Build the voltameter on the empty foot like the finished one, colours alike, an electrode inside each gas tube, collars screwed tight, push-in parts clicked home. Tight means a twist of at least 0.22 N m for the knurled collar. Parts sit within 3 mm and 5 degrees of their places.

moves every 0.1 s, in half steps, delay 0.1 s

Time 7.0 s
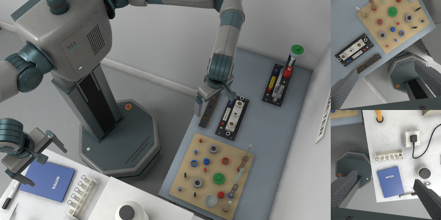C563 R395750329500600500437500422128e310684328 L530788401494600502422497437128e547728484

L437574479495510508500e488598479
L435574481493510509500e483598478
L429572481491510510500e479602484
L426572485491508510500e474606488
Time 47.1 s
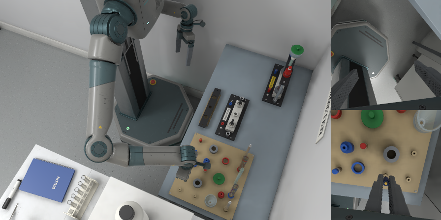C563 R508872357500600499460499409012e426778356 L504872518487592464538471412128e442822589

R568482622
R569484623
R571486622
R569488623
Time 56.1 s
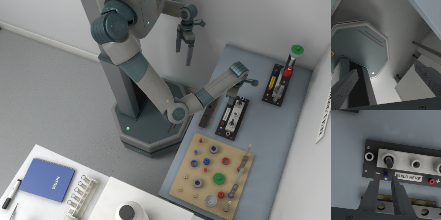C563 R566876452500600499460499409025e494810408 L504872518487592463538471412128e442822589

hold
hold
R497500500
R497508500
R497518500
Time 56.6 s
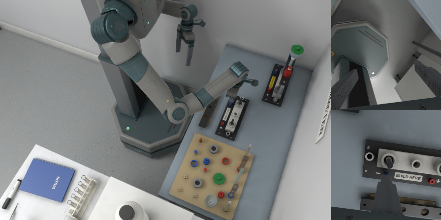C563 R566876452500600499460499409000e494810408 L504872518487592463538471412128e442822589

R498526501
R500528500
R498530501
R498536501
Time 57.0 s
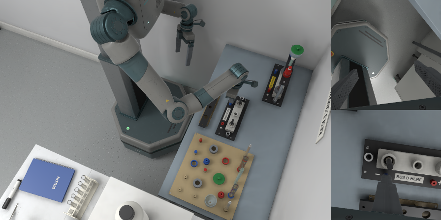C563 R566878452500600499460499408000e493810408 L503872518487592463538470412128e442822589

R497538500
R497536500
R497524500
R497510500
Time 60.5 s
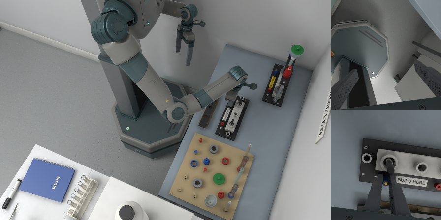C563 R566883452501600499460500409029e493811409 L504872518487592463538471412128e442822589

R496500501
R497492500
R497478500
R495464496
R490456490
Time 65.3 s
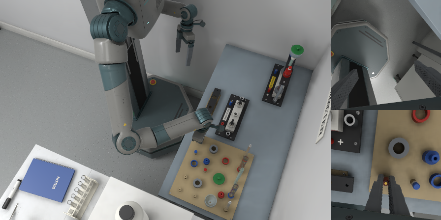C563 R525884401500600500460500408012e446801372 L504872518487592463538471412128e442822589

R509458508
R519454518e526490495
R544456537
R565460556
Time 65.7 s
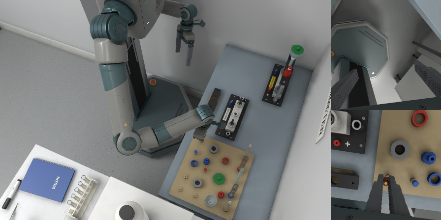C563 R527877402501600500460500408012e448800371 L504872518487592463538471412128e442822589

R582468571
R589476578
R591484579
R588490576
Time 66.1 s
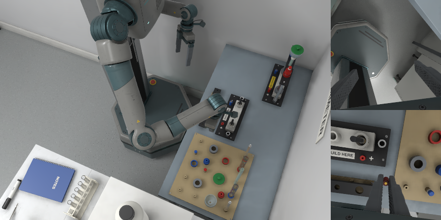C563 R541872414500600500460500408012e462802376 L504872518487592464538471412128e442822589

R569504561
R550516545
R527526525
R511530511
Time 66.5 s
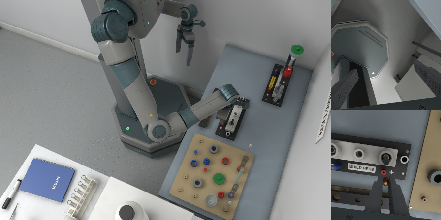C563 R553874424500600500460500408012e476805386 L504872518487592463538471412128e442822589

R501522502
R498512501
hold
hold
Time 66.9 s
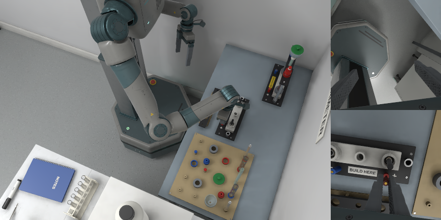C563 R553877424500600500460500408012e477807388 L504872518487592463538471412128e442822589

hold
R498506501
R497514500
R497520500
R497522500
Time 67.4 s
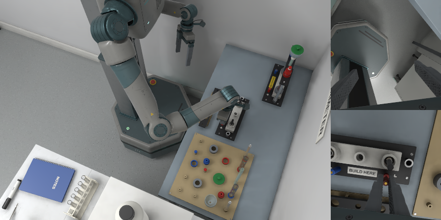C563 R554879424500600500460500408012e476807388 L504872518487592463538471412128e442822589

R498524501
R498528501
R498528501
R498528501
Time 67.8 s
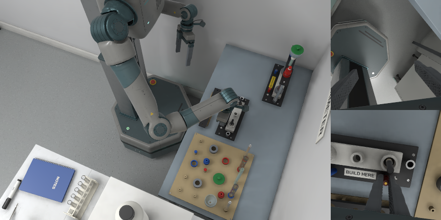C563 R553883424500600500460500408012e476808390 L504872518487592463538471412128e442822589

R498528501
hold
R498520501
R497510502
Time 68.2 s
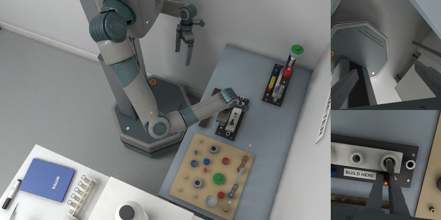C563 R553883424500600500460500408012e476808390 L503872518487592463538470412128e442822589

R497502502
R497494502
R498492501
Re505492494
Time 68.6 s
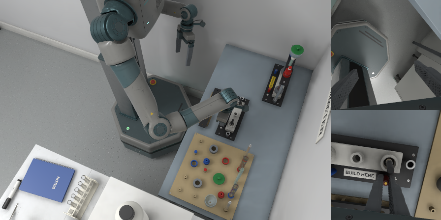C563 R553883424500600500460500408012e476809390 L504872518487592463538471412128e442822589

hold
hold
hold
R498492501500500500518
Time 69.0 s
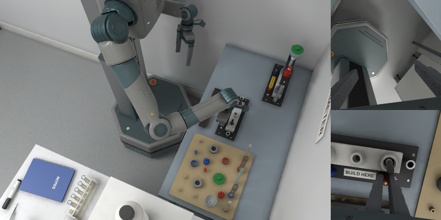C563 R553883424500600500460500408012e476808389 L504872518487592463538471412128e442822589

hold
hold
hold
R498498501
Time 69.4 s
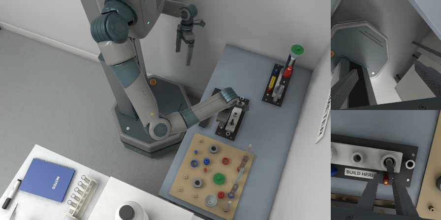C563 R553882424501600500460500408030e476808389 L504872518487592463538471412128e442822589

R498484501
R498464501
R500432493
R499406483
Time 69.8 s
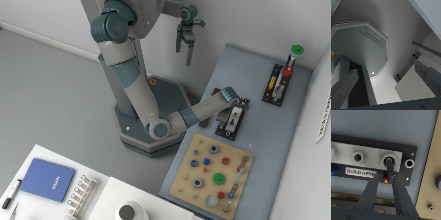C563 R553880424500600500460500408030e476807388 L504872518487592463538471412128e442822589

R500392460
R497392437501500502512
R494402414
R492412400
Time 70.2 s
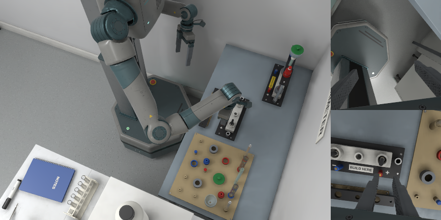C563 R553863418501600500460500408036e477801382 L504872518487592463538471412128e442822589

R487422391
R484432387
R480438382
R476446380
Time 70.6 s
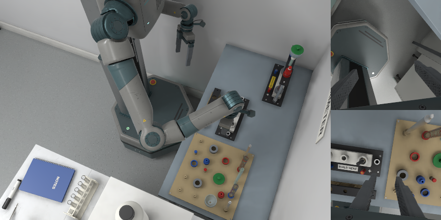C563 R552849400500600501460501408042e472792371 L504872518487592463538471412128e442822589

R475450378
R474454377
R475458375e462446456
R480460375
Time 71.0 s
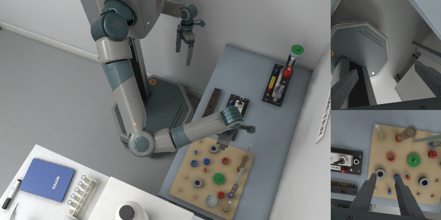C563 R547841379500600501460501408042e465783362 L504872518487592463538471412128e442822589

R488464373
R500468372497500500500
R519472373
R536478379
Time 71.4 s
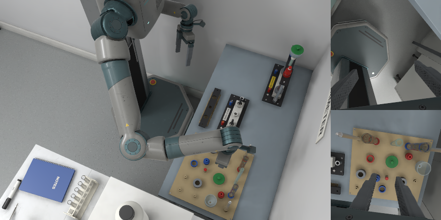C563 R545835356500600501460501408042e461775357 L504872518487592463538471412128e442822589

R553486394
R561494415
R549504445
R531512471
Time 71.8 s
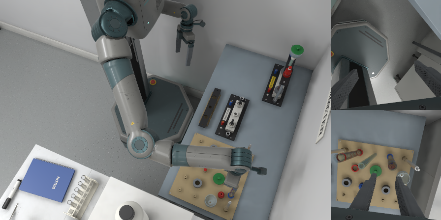C563 R552832337500600501460501408042e470770357 L504872518487592463538471412128e442822589

R514510489
hold
hold
hold
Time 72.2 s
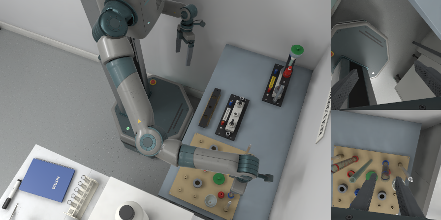C563 R556834332500600500460500408042e475769359 L504872518487592463538471412128e442822589

hold
hold
R499510506
R498524507
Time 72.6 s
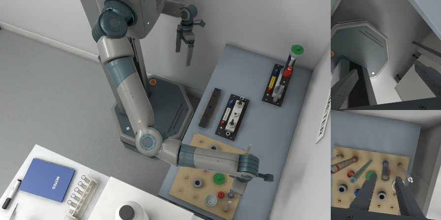C563 R557834333500600500460500408042e475769359 L504872518487592463538471412128e442822589

R496538505
R498544504
R500542503
R500536503
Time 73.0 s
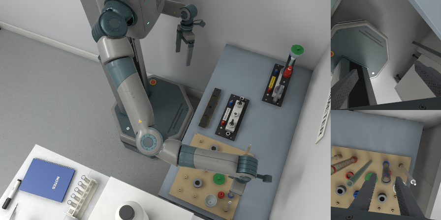C563 R556840333500600500460500408042e476772360 L504872518487592463538471412128e442822589

R498522501
hold
hold
hold
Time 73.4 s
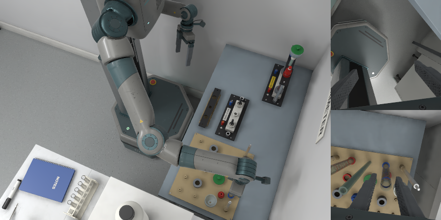C563 R556845333500600500460500408042e476774361 L504872518487592463538471412128e442822589

R500496503500498500460
R500498503500498500460
R500498503500500500463
hold
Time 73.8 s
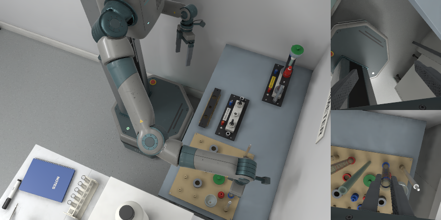C563 R556845333500600500460500408021e476774361 L504872518487592463538471412128e442822589

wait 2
R500480503
R498462504
R497436502
R490422507
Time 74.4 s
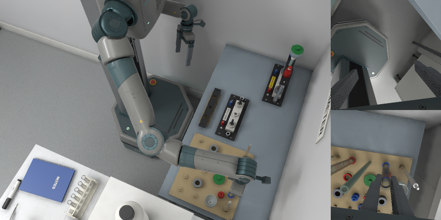C563 R556843333500600500460500408021e476773361 L504872518487592464538471412128e442822589

R474418525
R459424549e451480472
R455432580
R463440606
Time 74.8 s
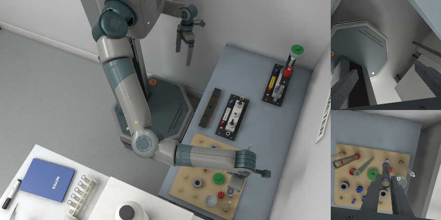C563 R553830336500600499460499408021e471770357 L504872518487592463538471412128e442822589

R482450627
R499458637e510492500
R514464640e528480501
R522470641e542472503
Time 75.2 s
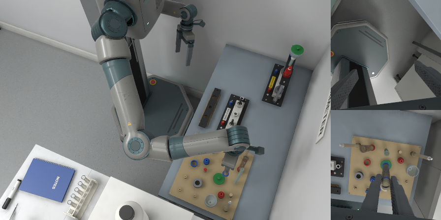C563 R549821355500600499460499408021e466769355 L504872518487592463538471412128e442822589

R525476642e554472509
R530478641e566480517
R534480640e574476521
R537484640e583480530
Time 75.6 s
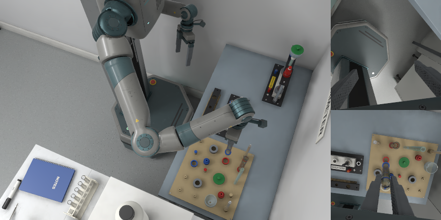C563 R554817379500600499460499408021e474765356 L504872518487592463538471412128e442822589

R541484640e590474535
R540488638e591482544
R542488637e593490552
R540490638e594482557
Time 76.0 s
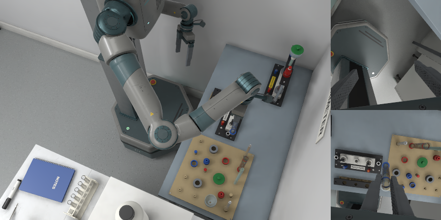C563 R561815402500600499460499408021e489761361 L504872518487592464538471412128e442822589

R542492637e594484564
R540494635e593490572
R540498635e588506582
R538502632e584508587
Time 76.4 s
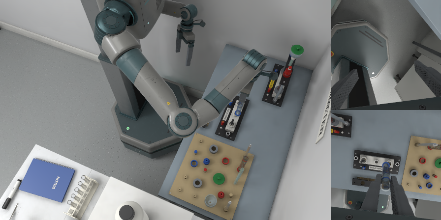C563 R569814425500600499460499408021e505759372 L504872518487592463538471412128e442822589

R533508613
R524514587
R513524553
R504532525
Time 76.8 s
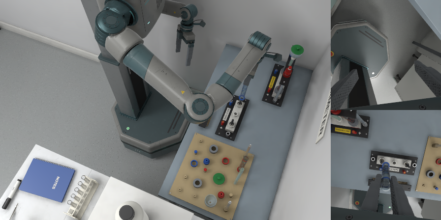C563 R575815445499600499460499408021e517760385 L504872518487592463538471412128e442822589

R499526506501500502500
hold
hold
hold
